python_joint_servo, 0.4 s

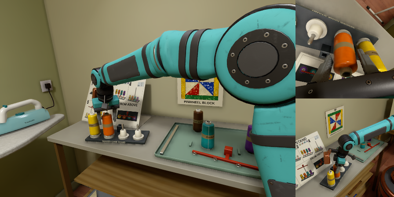R joints -45 12 88 -5 63 18, 636 540 99, 26 15 -95, -48 88 0, 58. Camera -54 282 379, 96 8 -25, 7 -100 -6
arm.servo_j([-0.777, 0.218, 1.535, -0.091, 1.092, 0.310])
arm.gripper.move(0.058)

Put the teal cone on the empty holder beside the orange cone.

arm.servo_j([-0.765, 0.187, 1.474, -0.086, 1.186, 0.297])
